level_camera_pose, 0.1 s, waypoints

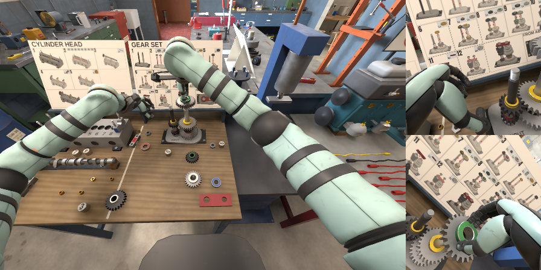R -69 305 469, 1 100 -1, -1 1 100, 33, tips 14 16 105, 20 61 105, 6 62 105. L -208 374 458, 54 84 11, 19 0 -98, 27, tips 13 -12 91, 13 -67 92, 5 -37 63. Base. Head -1 41. Camera 548, 0 75 66, 100 0 0
R483576367501600499499501600033t500500500i500500500m500500500 L448593365554584511519500402027t500500500i500500500m500500500 B500500500 E500500

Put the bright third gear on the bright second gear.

R482577369500600500498500600018t503536486i498482495m498481493 L448593365554584511519500402028i501500500 B500499500 E499499
